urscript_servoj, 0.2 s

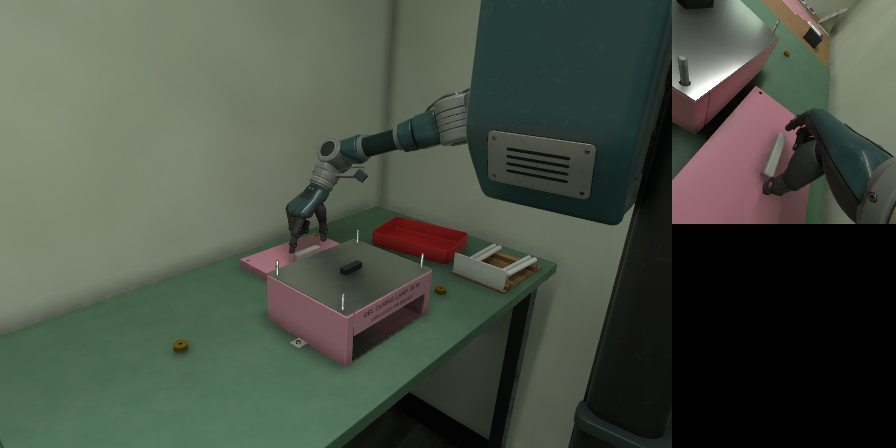R joints 63 32 -82 44 119 -64 -91, 618 -177 861, 0 0 -100, 5 100 0, 61, tips 15 -5 124, 15 98 125, 6 44 72, -10 40 64, -22 39 56. Torso joints 807. Camera -114 592 1322, 60 -71 -36, -76 -65 3
servoj([1.1049, 0.5521, -1.4335, 0.7656, 2.0688, -1.1177, -1.5811])
rq_move(92)
set_thumb([0.015, -0.005, 0.124])
set_index([0.015, 0.098, 0.125])
set_middle([0.006, 0.044, 0.072])
set_ring([-0.010, 0.040, 0.064])
set_little([-0.022, 0.039, 0.056])
set_torso([0.807])

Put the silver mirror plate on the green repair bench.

servoj([1.1214, 0.5983, -1.4349, 0.8628, 2.0518, -1.1105, -1.5182])
set_index([0.015, 0.099, 0.125])
set_middle([0.006, 0.044, 0.074])
set_ring([-0.010, 0.040, 0.065])
set_little([-0.021, 0.039, 0.058])
